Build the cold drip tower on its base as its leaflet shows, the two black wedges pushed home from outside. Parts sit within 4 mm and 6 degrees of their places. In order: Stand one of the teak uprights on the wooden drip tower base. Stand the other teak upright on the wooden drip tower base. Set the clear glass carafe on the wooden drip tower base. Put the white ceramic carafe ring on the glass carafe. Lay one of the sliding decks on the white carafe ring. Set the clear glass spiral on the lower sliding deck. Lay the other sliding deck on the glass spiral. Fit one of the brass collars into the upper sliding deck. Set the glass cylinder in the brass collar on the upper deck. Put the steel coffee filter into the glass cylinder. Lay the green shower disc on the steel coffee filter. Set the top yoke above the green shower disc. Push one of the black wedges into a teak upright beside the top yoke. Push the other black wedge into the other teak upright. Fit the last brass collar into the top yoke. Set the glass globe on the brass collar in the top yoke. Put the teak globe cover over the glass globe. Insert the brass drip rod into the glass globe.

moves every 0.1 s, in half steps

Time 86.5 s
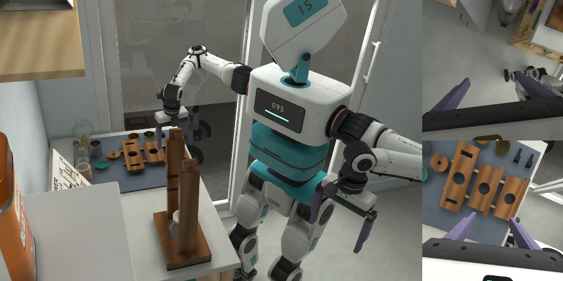C533 R466735598495599513586498551092e495658663 L594698440500600500430500572128e667646449

R525528584489530498500
R525534568491522498500
R517538542496514499500
R507538519e520506507
R502524507500502500500e504506501
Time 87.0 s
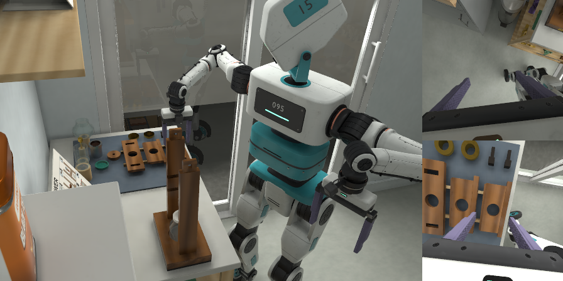C533 R472744616498600505595500532092e515660672 L594698440500600500430500572128e667645449

hold
hold
hold
R501514499
R503528497
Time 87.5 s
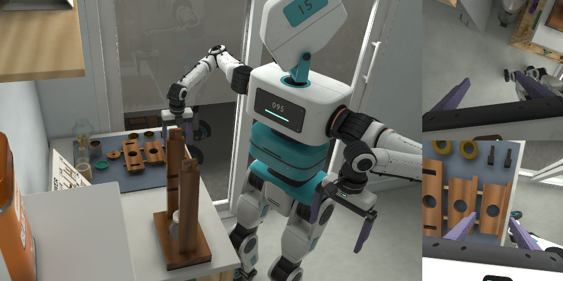C533 R472747616498600505595500531092e515660672 L594698440500600500430500572128e667646449

R501534499
R500536500
R500534500499500501500e493506496
R501526501
R500514500
